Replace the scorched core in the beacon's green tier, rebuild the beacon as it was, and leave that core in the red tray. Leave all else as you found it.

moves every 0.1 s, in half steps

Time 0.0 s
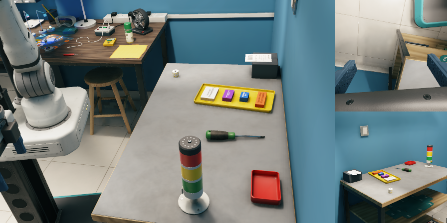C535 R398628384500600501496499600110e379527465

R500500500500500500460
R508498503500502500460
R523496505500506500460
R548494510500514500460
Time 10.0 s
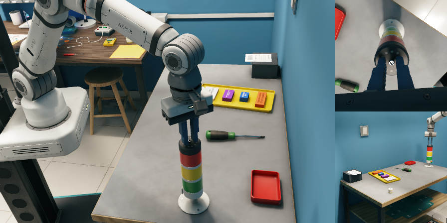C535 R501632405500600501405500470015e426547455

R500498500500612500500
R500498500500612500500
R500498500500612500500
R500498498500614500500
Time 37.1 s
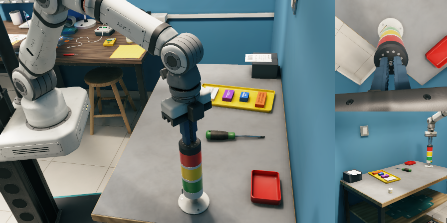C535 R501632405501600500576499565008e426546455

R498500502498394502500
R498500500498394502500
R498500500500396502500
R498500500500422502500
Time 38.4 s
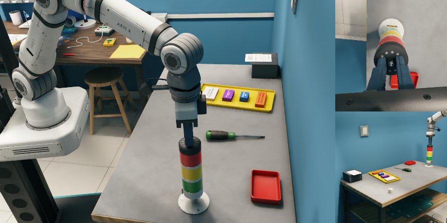C535 R500632405501600500505500600015e426547455

R500500500500584500500
R500500500500602500500
R500500500500604500500
R500500500502604500500
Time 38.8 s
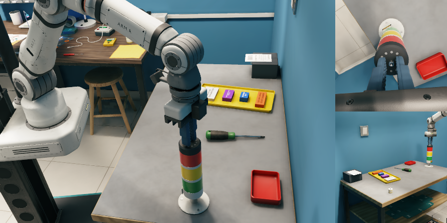C535 R500632405500600500567500574015e426547455

R500498500502606500500
R500498500500606500500
R500500500500604500500
R500500502500604498500
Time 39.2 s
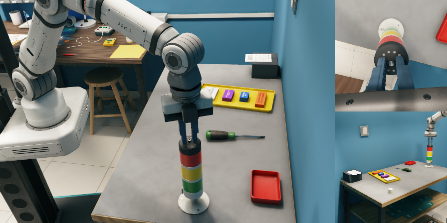C535 R501632405500600500600500506015e426547454

R500500500500604498500
R498498500500604500500
R500500500502604500500
R500500500500604500500
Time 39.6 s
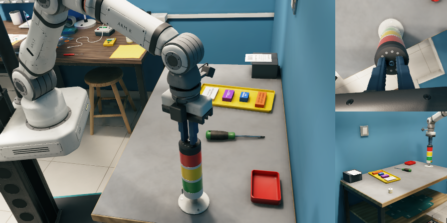C535 R500632405500600500575500434015e426547455

R500500500500606500500
R500500500500606498500
R500500500500604498500
R498498500500604500500
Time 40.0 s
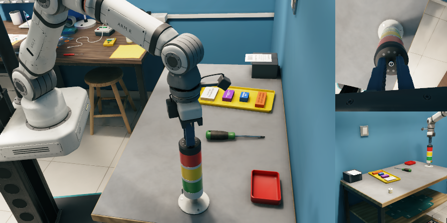C535 R500632405500600500508500400015e426547455

R500498500500594500500
R500500500500558500500
hold
hold
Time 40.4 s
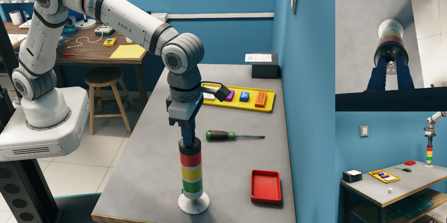C535 R500632405500600500463500407015e426547455

R500500500500500500485
hold
hold
hold
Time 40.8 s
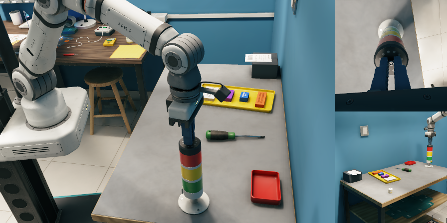C535 R500632405500600500463500407008e426547455

R500500500500498500500
R500500500500470500500
R500500500500426500500
R500500500500398500500
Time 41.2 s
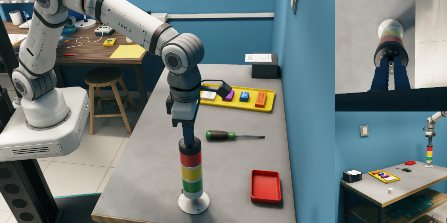C535 R500632405500600500488500401008e426547455

R500500502500388500500
R500500502500388500500
R500500502500388500500
R500498502500388500500
